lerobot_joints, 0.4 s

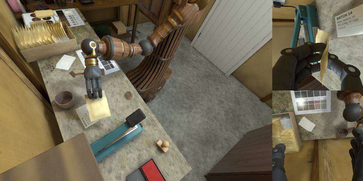R joints 109 -23 7 8 -115 -64, 665 44 475, 0 0 -100, 0 100 0, 126, tips 0 -75 145, 23 74 147, 0 74 147, -23 74 147. L joints 36 -5 75 -54 -89 63, 696 372 141, 26 76 -60, -19 -57 -80, 0, tips 0 15 146, 23 5 136, 0 -1 137, -23 5 137. Torso joints 696. Camera 770 695 687, -40 -41 -82, -84 53 15
{"right_j1.pos": 108.8, "right_j2.pos": -23.5, "right_j3.pos": 7.4, "right_j4.pos": 8.3, "right_j5.pos": -114.6, "right_j6.pos": -64.1, "right_grip.pos": 100, "right_thumb_x.pos": 0.0, "right_thumb_y.pos": -75.3, "right_thumb_z.pos": 145.1, "right_index_x.pos": 23.0, "right_index_y.pos": 73.6, "right_index_z.pos": 146.7, "right_middle_x.pos": 0.0, "right_middle_y.pos": 73.6, "right_middle_z.pos": 146.7, "right_ring_x.pos": -23.0, "right_ring_y.pos": 73.6, "right_ring_z.pos": 146.7, "left_j1.pos": 35.8, "left_j2.pos": -4.9, "left_j3.pos": 75.2, "left_j4.pos": -54.0, "left_j5.pos": -89.2, "left_j6.pos": 62.8, "left_grip.pos": 0, "left_thumb_x.pos": 0.0, "left_thumb_y.pos": 15.4, "left_thumb_z.pos": 145.8, "left_index_x.pos": 23.0, "left_index_y.pos": 5.1, "left_index_z.pos": 136.4, "left_middle_x.pos": 0.0, "left_middle_y.pos": -0.9, "left_middle_z.pos": 137.5, "left_ring_x.pos": -23.0, "left_ring_y.pos": 4.8, "left_ring_z.pos": 136.5, "t1.pos": 696.3}

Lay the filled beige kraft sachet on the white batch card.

{"right_j1.pos": 108.5, "right_j2.pos": -23.5, "right_j3.pos": 8.2, "right_j4.pos": 8.2, "right_j5.pos": -115.0, "right_j6.pos": -64.0, "right_grip.pos": 100, "right_thumb_x.pos": 0.0, "right_thumb_y.pos": -75.3, "right_thumb_z.pos": 145.1, "right_index_x.pos": 23.0, "right_index_y.pos": 73.6, "right_index_z.pos": 146.8, "right_middle_x.pos": 0.0, "right_middle_y.pos": 73.6, "right_middle_z.pos": 146.8, "right_ring_x.pos": -23.0, "right_ring_y.pos": 73.6, "right_ring_z.pos": 146.8, "left_j1.pos": 29.2, "left_j2.pos": -5.1, "left_j3.pos": 85.5, "left_j4.pos": -47.3, "left_j5.pos": -79.2, "left_j6.pos": 49.3, "left_grip.pos": 0, "left_thumb_x.pos": 0.0, "left_thumb_y.pos": 13.4, "left_thumb_z.pos": 144.8, "left_index_x.pos": 23.0, "left_index_y.pos": 5.1, "left_index_z.pos": 136.2, "left_middle_x.pos": 0.0, "left_middle_y.pos": 2.9, "left_middle_z.pos": 135.2, "left_ring_x.pos": -23.0, "left_ring_y.pos": 5.0, "left_ring_z.pos": 136.1, "t1.pos": 695.9}
